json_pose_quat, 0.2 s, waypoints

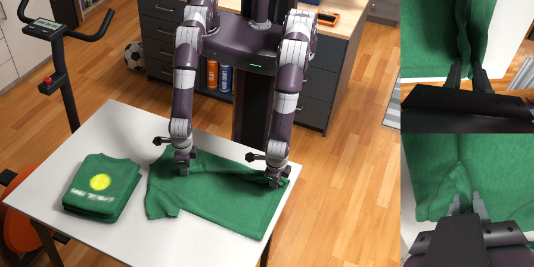R 523 -27 827, -11 -3 -99, 91 40 -12, 25. L 433 279 829, -27 -2 -96, -96 1 27, 25. Base. Camera 1405 513 1984, -64 -34 -69, -46 89 -1
{"right": {"position": [0.523, -0.027, 0.827], "rotation": [0.039, -0.545, -0.836, 0.045], "gripper": 0.025}, "left": {"position": [0.433, 0.279, 0.829], "rotation": [0.103, 0.699, -0.702, -0.088], "gripper": 0.025}, "base": [0.000, 0.000, 0.000]}

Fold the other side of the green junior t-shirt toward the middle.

{"right": {"position": [0.533, -0.027, 0.827], "rotation": [0.038, -0.545, -0.837, 0.045]}, "left": {"position": [0.443, 0.278, 0.829], "rotation": [0.102, 0.699, -0.702, -0.088]}}
